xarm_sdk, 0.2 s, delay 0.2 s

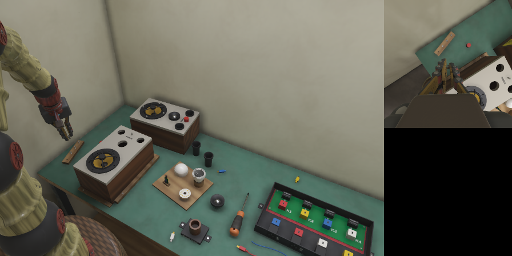R 363 429 198, 16 22 -96, 91 -41 6, 7. Base. Camera -30 -477 954, 61 45 -65, 59 -81 0
arm.set_servo_cartesian([363.1, 428.8, 198.0, 176.4, -15.2, 66.9])
arm.set_gripper_position(47)
base.move(0.0, 0.0, 0.0)

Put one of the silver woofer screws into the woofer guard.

arm.set_servo_cartesian([373.2, 330.8, 207.0, 167.1, -6.0, 110.3])
arm.set_gripper_position(2)
